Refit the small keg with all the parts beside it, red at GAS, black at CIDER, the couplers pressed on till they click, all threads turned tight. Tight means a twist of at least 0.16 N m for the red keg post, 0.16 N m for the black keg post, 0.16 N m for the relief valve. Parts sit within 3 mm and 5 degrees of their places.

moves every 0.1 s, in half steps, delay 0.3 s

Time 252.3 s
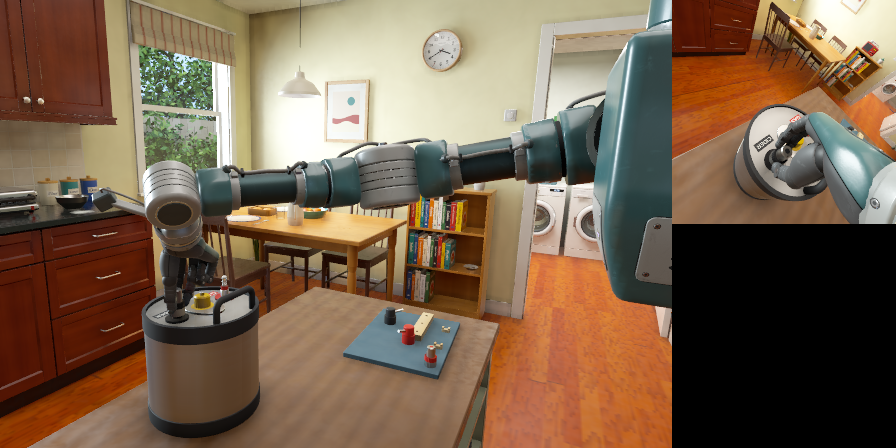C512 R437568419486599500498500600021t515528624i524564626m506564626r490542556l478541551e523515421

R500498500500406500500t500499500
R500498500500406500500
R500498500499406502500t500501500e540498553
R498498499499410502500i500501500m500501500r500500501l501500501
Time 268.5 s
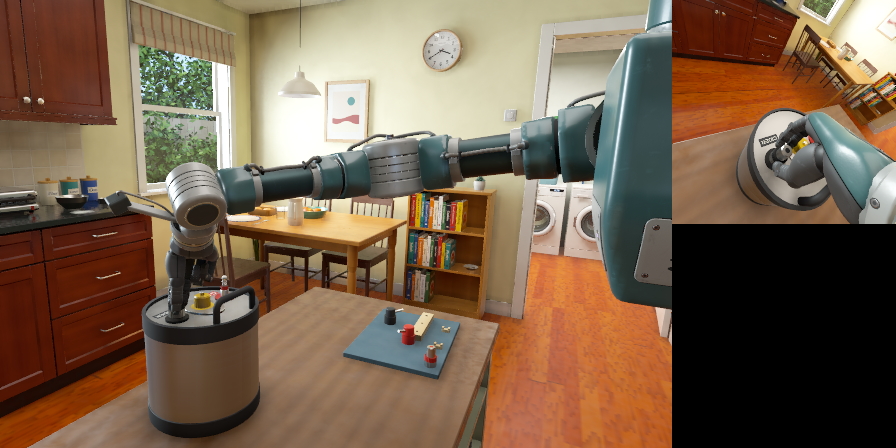C512 R437569419486599498481500598018t514530624i524563625m505563625r490543556l478542551e525512429

R504498500500460500500t500498500i500501500m500502500
R502500501500436500500t500498500i500502499m500502499e530494573
R502498501500418500500t500497500m500503500
R502498501500410500500t500498500m500502500
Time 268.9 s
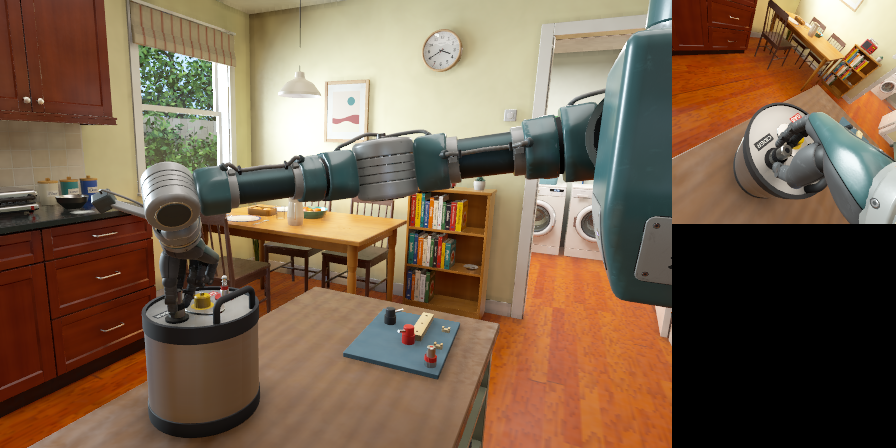C512 R437569419486599500499500600021t514529624i524565626m505564626r490542556l477541551e523512422

R502498501499406502500t501498500i500501500r500500503l501499503e549494577
R500498500499406502500r500499503
R498498499499406502500m501501500r500499507
R499498497499410502500i499501500l501499505e525500532
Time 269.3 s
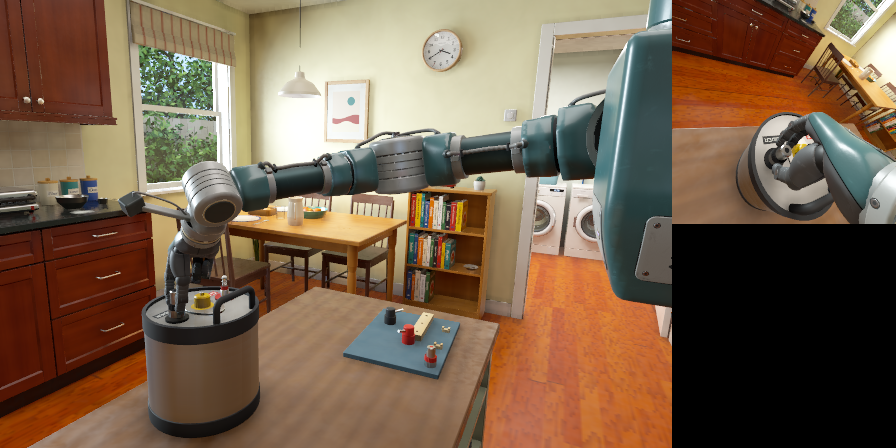C512 R437569420489599493446500584026t514526624i524567625m505567625r490542556l477541551e531511440

R498498499501420503500
R498498499501428503500r500500502
R498500499500432500500r500500502l500500502
R498498499500432500500r500500502
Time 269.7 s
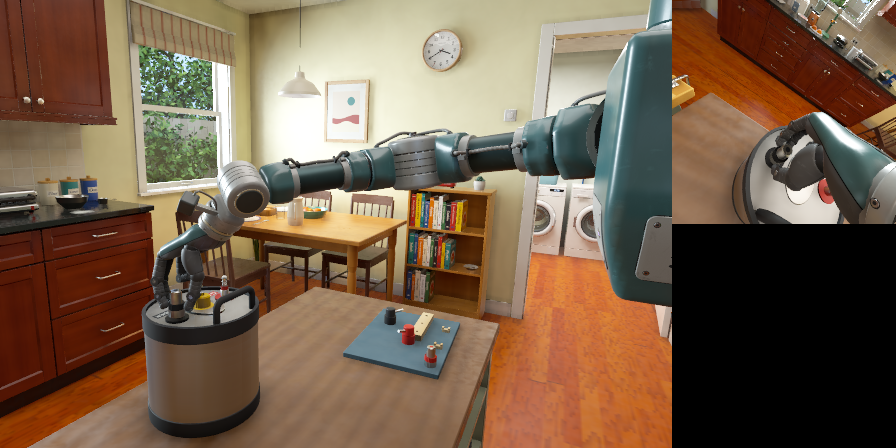C512 R438569420497599487405501530027t514526624i524568625m506568625r490541562l478540555e539509451

R498498499499432502500
R499500497502436501500r500500501
R500500496502442501500t501502500i500498500m500498500
R501500494500464500500t501504500i500495500m500495500
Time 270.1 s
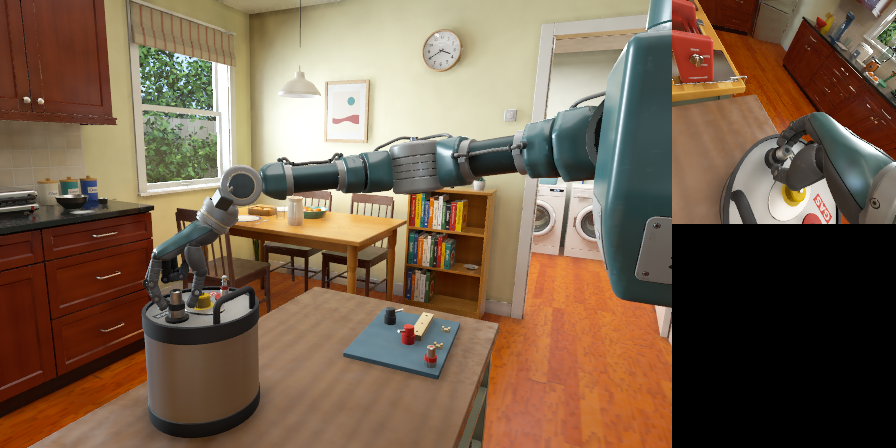C512 R437569420504599487403501478028t514525624i523568625m506568625r490541565l478539559e539513450

hold
R506498499t500501500i500495500m500495500
Rt500499500i500499500m499500500
Rt500504499i500497499m500497499
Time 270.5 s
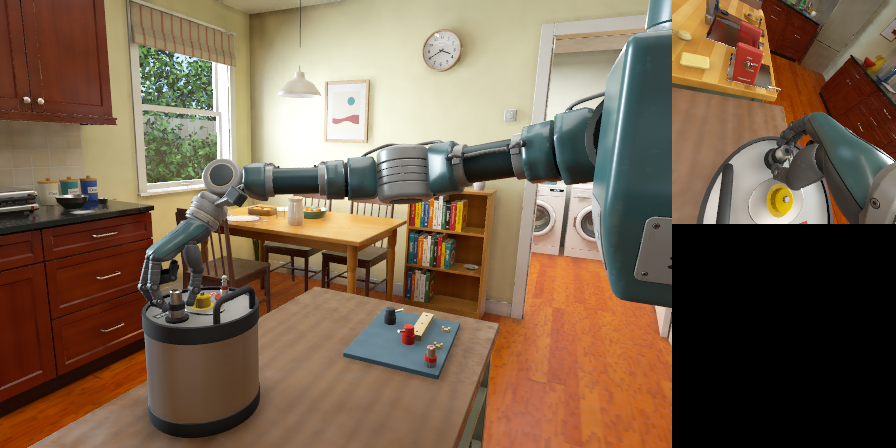C512 R436569420509599488419500442025t515527624i523566625m506566625r490541566l478539559e532515440

Rt501510498i499495498m500495498r500500497l501500498
R504498498502504501500t501514497i499493498m500493497
R503498499502526501500t501512497i499493498r500500497l501501497e515492526
R503498499500550500500t501512497i499492498m499492497r500500497
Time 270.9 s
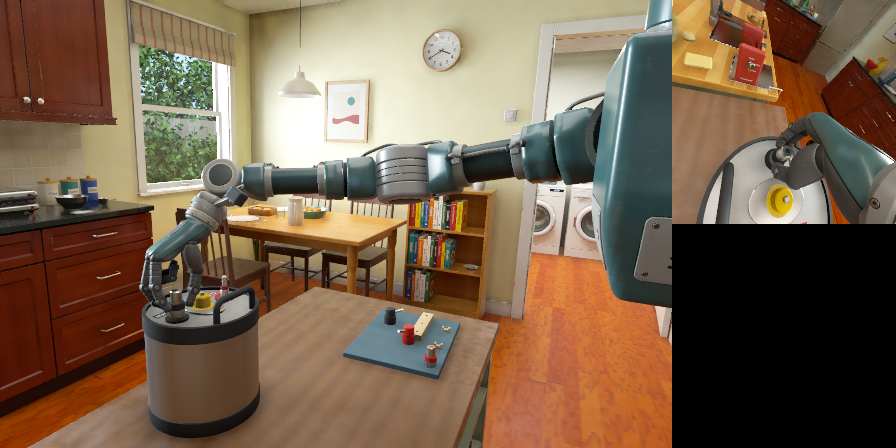C512 R437569420509599489419500441021t515528624i524565626m506565625r490541566l478539559e532515440

R506498499500562500500l501500498
R505498496500566500500m500493498r500500497l500500498
R505498496500568500500l500500498e513486520
R505498496500570500500e507506507
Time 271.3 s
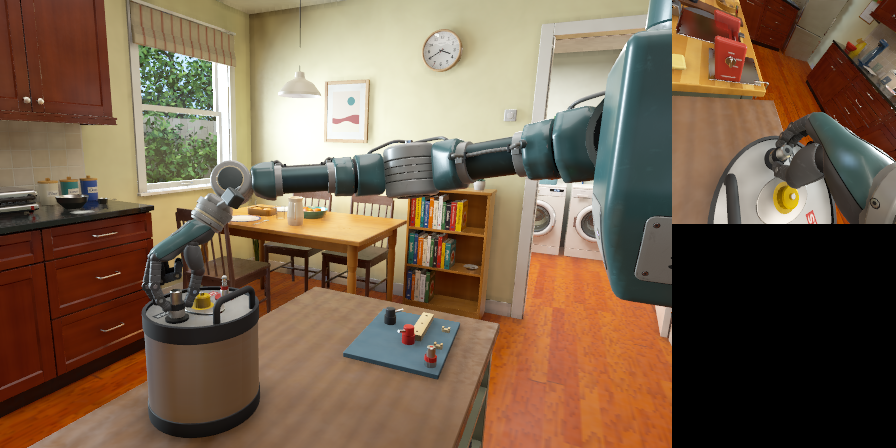C512 R437569420506599487407501463019t515530624i524564625m506564625r490541562l479540556e536514446

R505498496500572500500r500501497l500501498
R505498496500578500500
R503498495500588500500
R503498495501594498500t503511497r500501498l500501498
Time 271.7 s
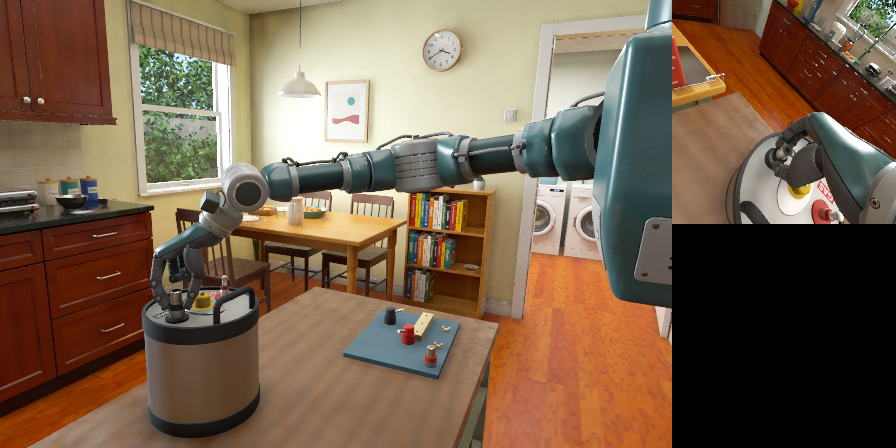C512 R437569420498599486401500514019t514531624i524564625m506564625r490541559l479540554e540511452

R503498495501596498500
R503500495500596500500e447502422
R503500495500594500500
R503500495501584498500
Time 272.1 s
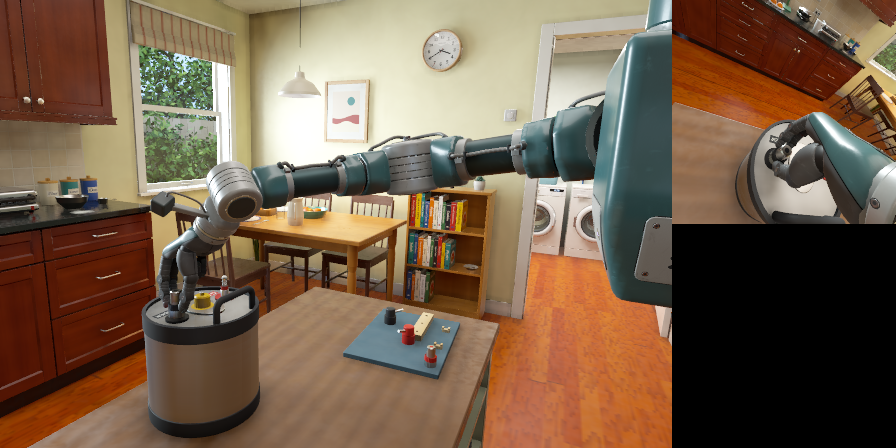C512 R437569420490599490430500571019t515530624i524564625m506563625r490542556l478541551e536512446

R503500495501572498500m500494498r500501500
R503500495500548500500t501506499i499497499m500497499
R504500498500518500500t500499500i500501500m500501500r500499500
R504500498500486500500i500501500r500499500
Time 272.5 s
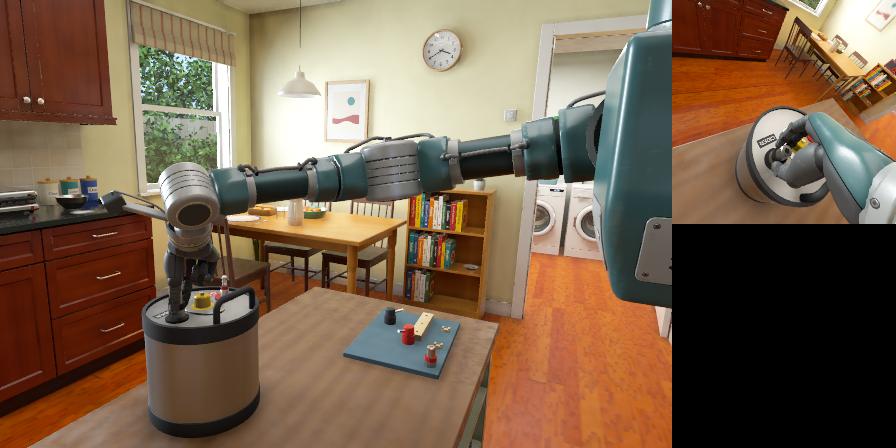C512 R437569419486599499489500599019t515530624i524563625m506563625r490542556l478542551e525513429

R503500499500458500500t500498500i500501500m500502500e517498548
R502498501500434500500t500498500i500502500m500502500
R502498501500416500500t500497500i500502500m500503500
R502498501500408500500t500498500i500502500e548492586
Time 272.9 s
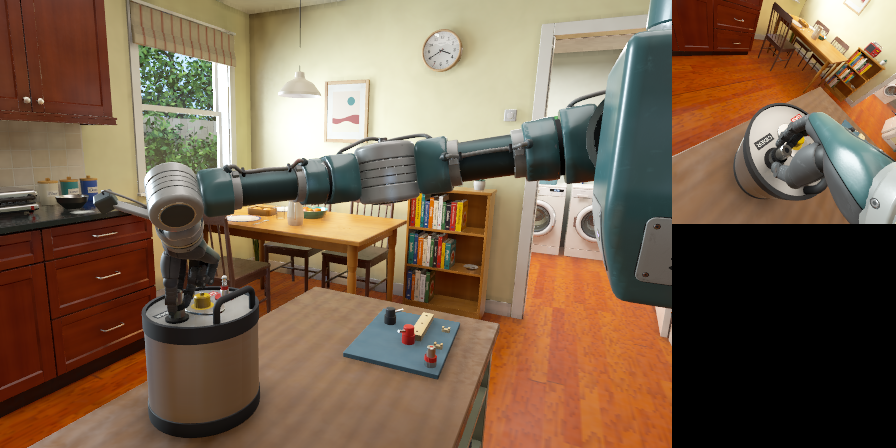C512 R437569419486599500495500600022t515528624i524566626m506564625r490542556l478542551e523513423

R500498500499406502500m500502500r500499502l500499503
R500496500499406502500r500499506
R498496499501406503500r500499505l501498506
R498496499501412503500l500499503e523492531
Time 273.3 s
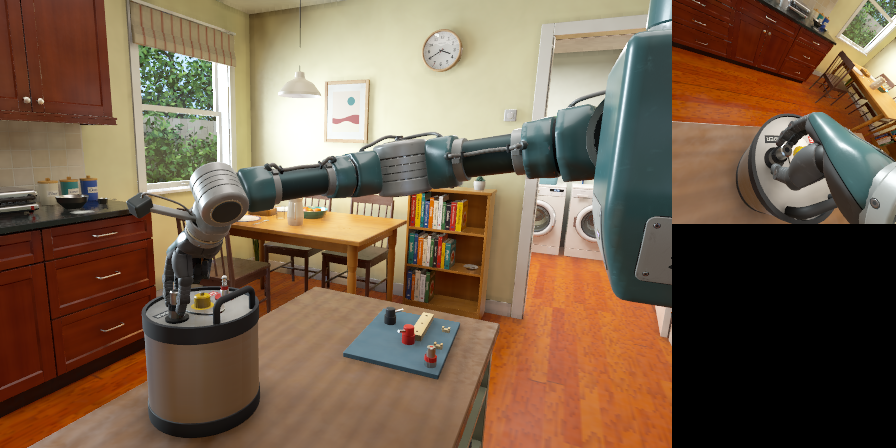C512 R437569420490599492437500578027t515526624i524568626m506567625r490542556l478542551e532512440

R498498499499422502500r500500505
R497496501499428502500l500500502
R497498501499430502500
R498498499502430501500
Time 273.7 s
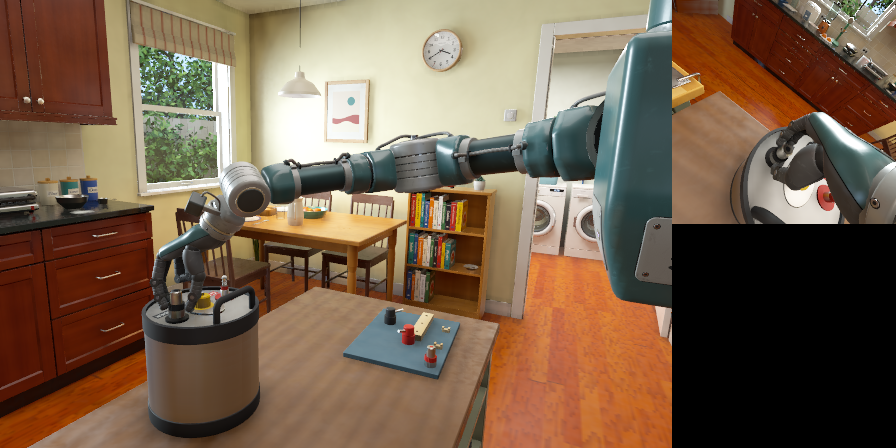C512 R438569420498599487402500521028t515526624i524568626m506568625r490540561l478540556e540511451

R499500497502432501500l500500502
R499500494500434500500
R500500496500444500500t500504500i499495500m500496500r500500501l501499502
R503498495501470503500t500505500i499494500m500495500
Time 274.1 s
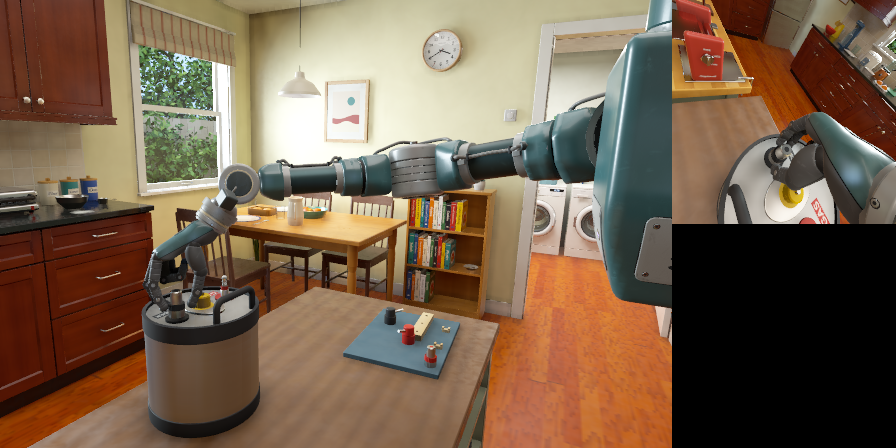C512 R437569420505599487405501470028t515526624i524568626m506568625r490540565l478540558e539514449

Ri500494500m500495500
Rt500499500i500496500m500494500
Rt500503499i500496499m500497499
Rt501508498i499493498m500495498r500500497l500500498
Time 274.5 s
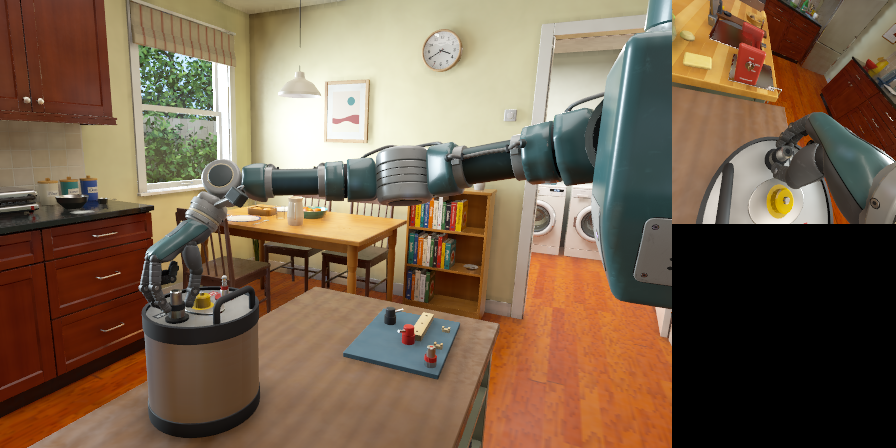C512 R437569420508599489419500441022t515528624i524564626m506565626r490540566l479539560e533516441

R503500499t501514496i499492497m500493496
Rt501514496l501500497
Ri498492497r500500497l501501497
R503498499501508498500m499493497
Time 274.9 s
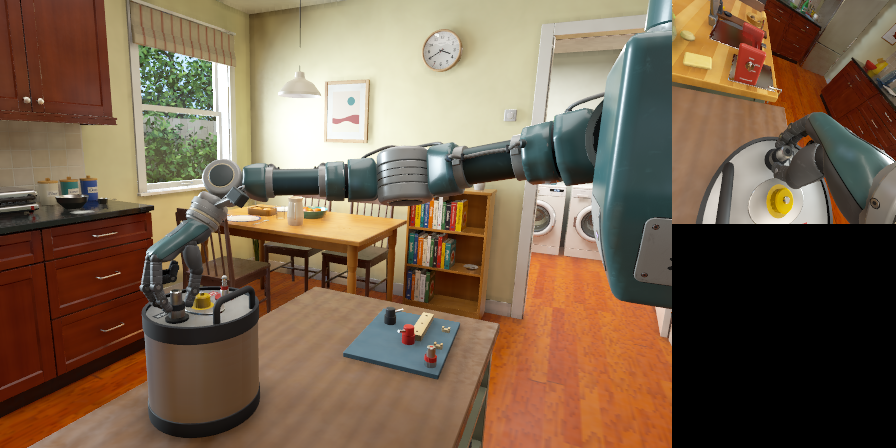C512 R437569420508599489419500441020t515529624i524563626m506564626r491540565l479539559e533516441

R503498499501532498500r499500497l500500497e519494526
R504498500500552500500t502512497r499500497l500500498
R506496499499562502500
R506498499500568500500r500501497l500501498
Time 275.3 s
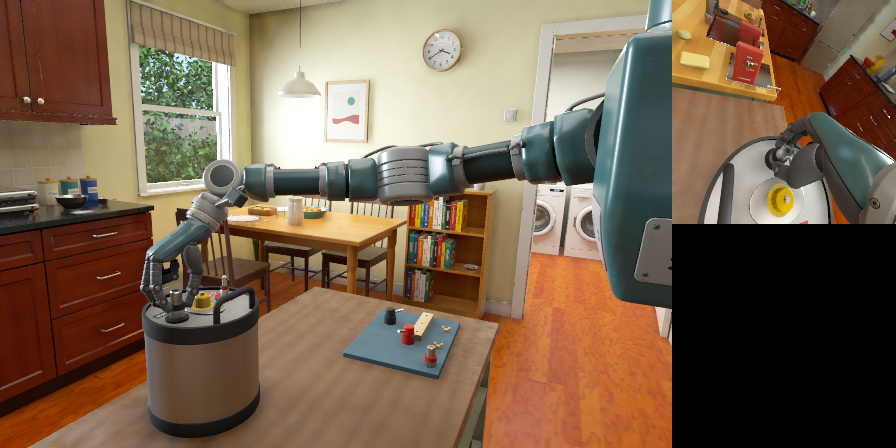C512 R437569420508599488416501446019t515530624i524563625m506564625r491540562l479540556e533516441

R506498499500570500500
R505496496500570500500
R505498496500570500500t500512497r500501498l500501498
R505498496500578500500
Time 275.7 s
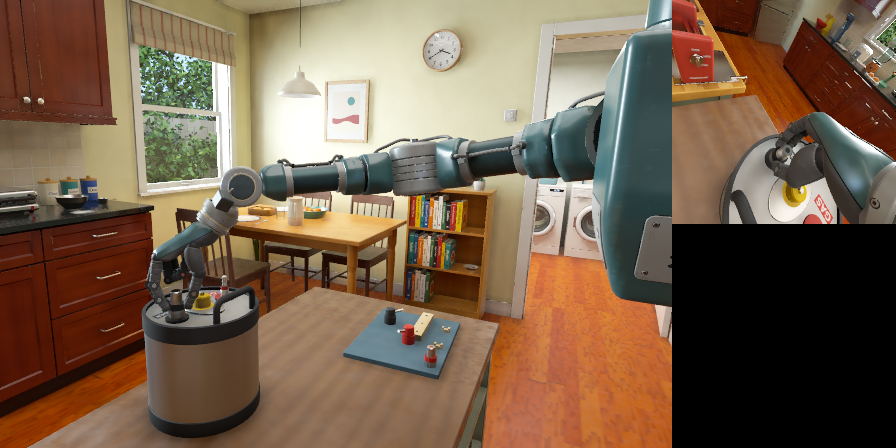C512 R437570420502599486401500490019t516530624i524564626m506564625r490541558l479540553e540513450

R505498496501588498500
R505498496501592498500m500494498r500502499l500501500
R505498496501594498500
R503498495501596498500e448500421
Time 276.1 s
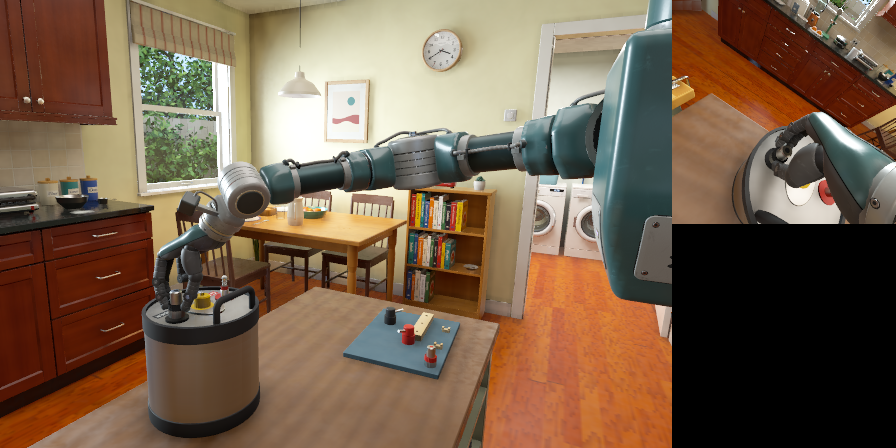C512 R437569420494599487410500545019t516530624i524564626m506564625r490542556l478541551e539510451

R503500495503594499500
R505500496503584499500
R505500496500570500500t500512496i499493498m500495498
R505500496500544500500t500505498i500497499m500498499
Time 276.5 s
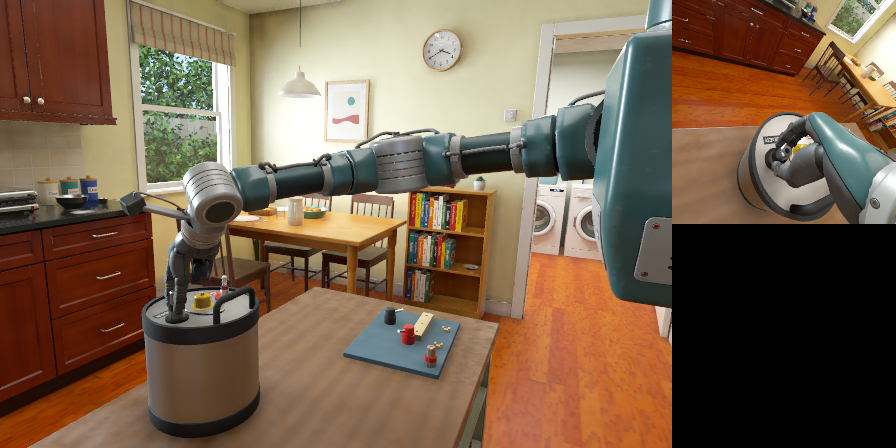C512 R437569420487599494461500592019t515530624i524563625m506563625r490543556l478542551e530510438

Rt500499500i500501500m500501500
R504498500500484500500m500501500
R504498500500454500500t500498500i499501500m500501500
R502498501500430500500t500498500i499502500m500502500e532492577
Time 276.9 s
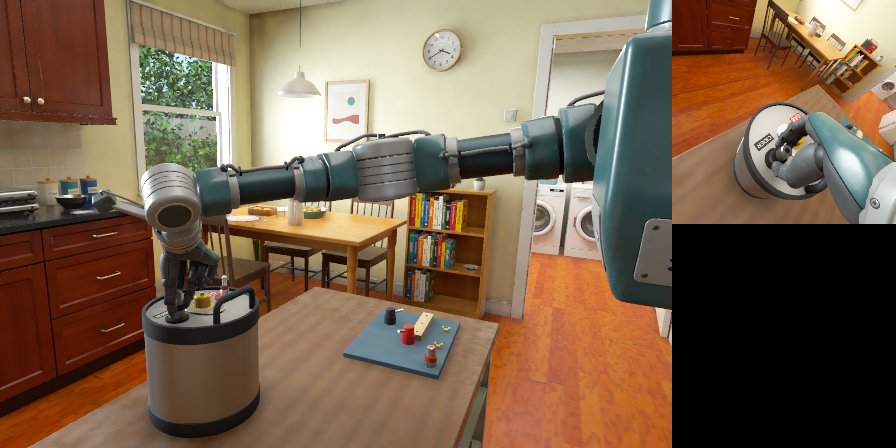C512 R437569419486599501504500600020t515529624i524564625m506564625r490543556l478542551e522512422

R502498501500414500500t500497500i500503500m500503500
R500498500500408500500
R500498500500406500500r500499502l500499501e547496572
R499498497499404502500m500501500r500498506l501498505
